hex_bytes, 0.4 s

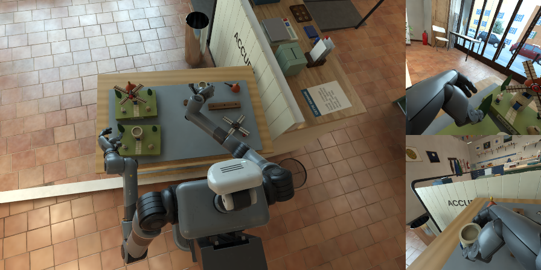R 105 1093 711, -24 67 70, 95 0 32, 47, tips 17 14 124, 26 77 124, 6 78 124, -13 42 57. L -340 1049 387, 24 61 76, 95 0 -30, 41, tips 17 -18 124, 26 -75 125, 6 -76 125, -13 -41 66. Base. Camera 1184, 9 93 35, 100 -10 0

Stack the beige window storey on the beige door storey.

9A074F620A427FE5D0AA38008008008008008008008008007FE80F7F2800800800800800800929800800800800800800800800800800800800800800800
